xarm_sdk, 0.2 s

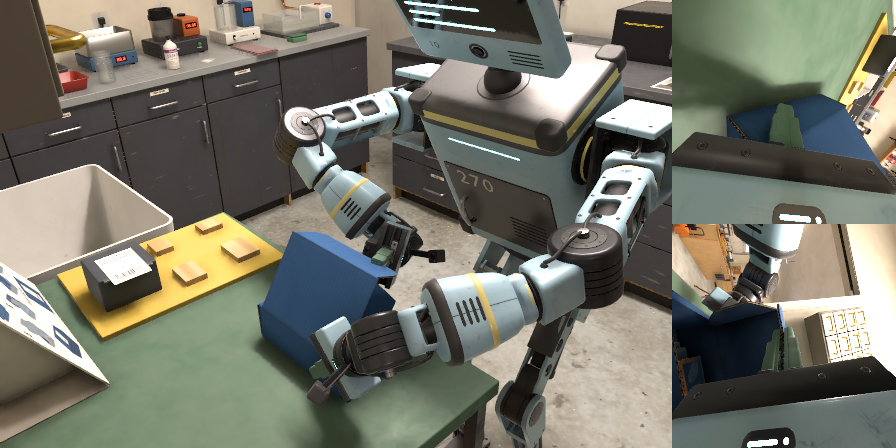R 516 53 1022, 79 50 36, -42 1 91, 4. L 663 65 893, 0 -71 -71, -1 -71 71, 0. Base. Camera 1094 653 1562, -56 -68 -48, -75 66 -5
right.set_servo_cartesian([515.8, 53.3, 1022.4, 68.4, 12.3, 117.4])
right.set_gripper_position(28)
left.set_servo_cartesian([663.5, 65.3, 892.7, 135.1, -0.5, -0.6])
left.set_gripper_position(0)
base.move(0.0, 0.0, 0.0)

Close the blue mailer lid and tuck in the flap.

right.set_servo_cartesian([515.7, 53.3, 1006.0, 69.7, 12.0, 117.4])
right.set_gripper_position(165)
left.set_servo_cartesian([663.4, 65.3, 892.9, 135.1, -0.5, -0.7])
left.set_gripper_position(1)
